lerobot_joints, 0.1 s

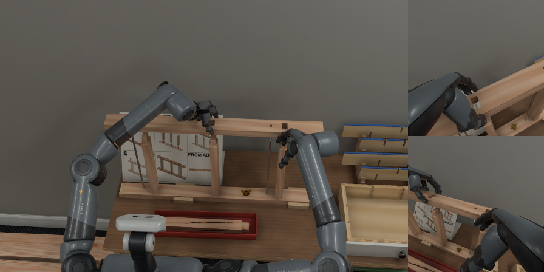R joints 66 115 -40 105 130 -66 27, 517 -369 427, 0 48 -88, 100 -1 0, 83, tips 17 -3 124, 28 96 125, 6 96 125, -13 40 67. L joints 113 32 -72 55 -89 72 -124, 634 -130 426, -1 -32 -95, -100 2 0, 51, tips 17 -18 124, 27 -85 124, 6 -85 124, -14 -43 56. Torso joints 525. Base. Camera -588 -267 1692, 68 9 -73, 8 -100 -5
{"right_j1.pos": 65.7, "right_j2.pos": 115.0, "right_j3.pos": -40.1, "right_j4.pos": 104.6, "right_j5.pos": 129.8, "right_j6.pos": -65.8, "right_j7.pos": 27.4, "right_grip.pos": 87, "right_thumb_x.pos": 16.6, "right_thumb_y.pos": -3.3, "right_thumb_z.pos": 123.7, "right_index_x.pos": 28.1, "right_index_y.pos": 96.5, "right_index_z.pos": 124.9, "right_middle_x.pos": 5.6, "right_middle_y.pos": 96.4, "right_middle_z.pos": 125.1, "right_ring_x.pos": -13.1, "right_ring_y.pos": 40.4, "right_ring_z.pos": 66.5, "left_j1.pos": 113.0, "left_j2.pos": 31.8, "left_j3.pos": -72.1, "left_j4.pos": 54.6, "left_j5.pos": -88.8, "left_j6.pos": 72.0, "left_j7.pos": -124.1, "left_grip.pos": 53, "left_thumb_x.pos": 16.8, "left_thumb_y.pos": -18.0, "left_thumb_z.pos": 123.7, "left_index_x.pos": 27.1, "left_index_y.pos": -85.4, "left_index_z.pos": 124.5, "left_middle_x.pos": 5.6, "left_middle_y.pos": -85.4, "left_middle_z.pos": 124.3, "left_ring_x.pos": -13.6, "left_ring_y.pos": -42.8, "left_ring_z.pos": 56.0, "t1.pos": 524.6, "forward.pos": 0.0, "left.pos": 0.0, "turn_left.pos": 0.0}

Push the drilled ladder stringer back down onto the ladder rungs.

{"right_j1.pos": 69.0, "right_j2.pos": 108.7, "right_j3.pos": -35.6, "right_j4.pos": 95.4, "right_j5.pos": 122.0, "right_j6.pos": -78.0, "right_j7.pos": 26.1, "right_grip.pos": 87, "right_thumb_x.pos": 16.7, "right_thumb_y.pos": -3.3, "right_thumb_z.pos": 123.7, "right_index_x.pos": 28.6, "right_index_y.pos": 96.6, "right_index_z.pos": 124.9, "right_middle_x.pos": 5.6, "right_middle_y.pos": 96.6, "right_middle_z.pos": 125.1, "right_ring_x.pos": -13.3, "right_ring_y.pos": 40.3, "right_ring_z.pos": 65.8, "left_j1.pos": 113.2, "left_j2.pos": 31.9, "left_j3.pos": -72.0, "left_j4.pos": 54.6, "left_j5.pos": -88.8, "left_j6.pos": 72.2, "left_j7.pos": -124.2, "left_grip.pos": 38, "left_thumb_x.pos": 21.1, "left_thumb_y.pos": -49.3, "left_thumb_z.pos": 115.5, "left_index_x.pos": 28.1, "left_index_y.pos": -69.7, "left_index_z.pos": 123.2, "left_middle_x.pos": 3.6, "left_middle_y.pos": -68.6, "left_middle_z.pos": 120.5, "left_ring_x.pos": -13.4, "left_ring_y.pos": -42.4, "left_ring_z.pos": 56.4, "t1.pos": 524.8, "forward.pos": 0.2, "left.pos": 0.0, "turn_left.pos": 0.0}
